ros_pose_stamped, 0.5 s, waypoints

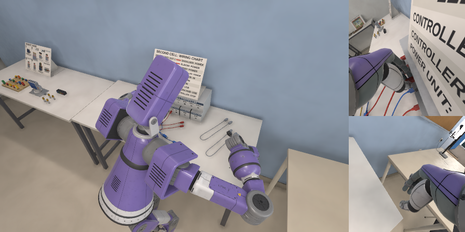R 466 -307 193, 7 6 -100, 78 -62 2, 25, tips 15 27 124, 24 67 125, 7 66 125, -10 41 66. L 504 567 126, 10 5 -99, 35 -94 -1, 8, tips 13 -35 124, 24 -58 126, 6 -59 125, -10 -43 56. Base. Camera -219 -502 1113, 48 54 -69, 72 -69 -3
right_pose: {position: {x: 0.4659, y: -0.3068, z: 0.1926}, orientation: {x: -0.899, y: -0.435, z: -0.046, w: 0.011}}
right_gripper: {position: 0.0250}
right_thumb: {thumb_x: 0.0149, thumb_y: 0.0266, thumb_z: 0.1242}
right_index: {index_x: 0.0235, index_y: 0.0668, index_z: 0.1255}
right_middle: {middle_x: 0.0066, middle_y: 0.0664, middle_z: 0.1250}
right_ring: {ring_x: -0.0099, ring_y: 0.0405, ring_z: 0.0658}
left_pose: {position: {x: 0.5039, y: 0.5665, z: 0.1257}, orientation: {x: -0.982, y: -0.179, z: -0.052, w: 0.014}}
left_gripper: {position: 0.0080}
left_thumb: {thumb_x: 0.0134, thumb_y: -0.0355, thumb_z: 0.1245}
left_index: {index_x: 0.0242, index_y: -0.0575, index_z: 0.1257}
left_middle: {middle_x: 0.0057, middle_y: -0.0593, middle_z: 0.1253}
left_ring: {ring_x: -0.0100, ring_y: -0.0428, ring_z: 0.0558}
base: {forward: 0.0000, left: 0.0000, turn_left: 0.000}

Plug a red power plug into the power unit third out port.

right_pose: {position: {x: 0.4667, y: -0.3067, z: 0.1922}, orientation: {x: -0.899, y: -0.435, z: -0.046, w: 0.011}}
right_gripper: {position: 0.0257}
right_thumb: {thumb_x: 0.0151, thumb_y: 0.0261, thumb_z: 0.1242}
right_index: {index_x: 0.0236, index_y: 0.0663, index_z: 0.1255}
left_pose: {position: {x: 0.5137, y: 0.5666, z: 0.1259}, orientation: {x: -0.982, y: -0.178, z: -0.054, w: 0.014}}
left_gripper: {position: 0.0000}
left_thumb: {thumb_x: 0.0204, thumb_y: -0.0706, thumb_z: 0.1076}
left_index: {index_x: 0.0202, index_y: -0.0395, index_z: 0.1177}
left_middle: {middle_x: 0.0048, middle_y: -0.0423, middle_z: 0.1162}
left_ring: {ring_x: -0.0100, ring_y: -0.0430, ring_z: 0.0560}
base: {forward: -0.0001, left: -0.0001, turn_left: 0.000}
